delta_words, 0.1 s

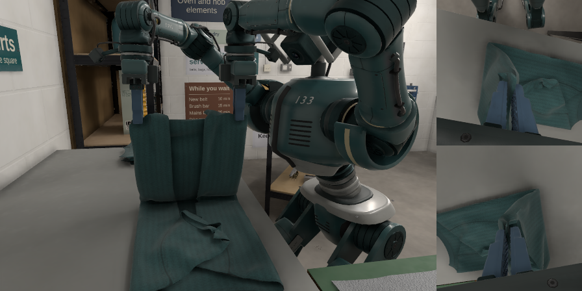R -177 102 652, -2 100 -4, -17 4 98, 6. L 47 99 688, -1 100 7, 16 7 -99, 8. Base. Camera 1153, 0 24 97, 100 0 0

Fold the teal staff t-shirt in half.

R right 7 down 23 near 34 tipnear 2 close 2 L right 7 down 22 near 35 tipaway 1 close 2 B500500500
